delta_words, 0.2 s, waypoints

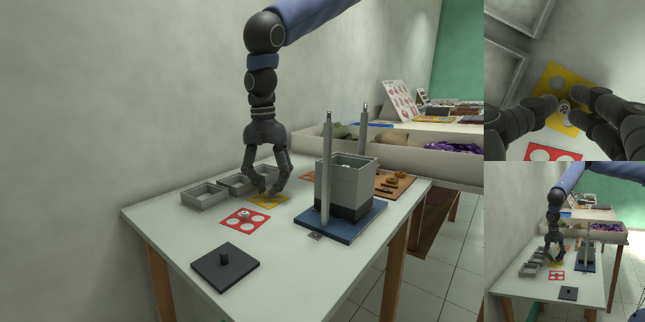R 53 253 592, 3 100 -1, 92 -4 -40, 11, tips 0 -18 176, 15 15 178, -15 15 178. Camera 286, -2 29 96, 100 6 0

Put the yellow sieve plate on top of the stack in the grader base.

R down 4 tipaway 0 close 8t500504500i500495500m500495500
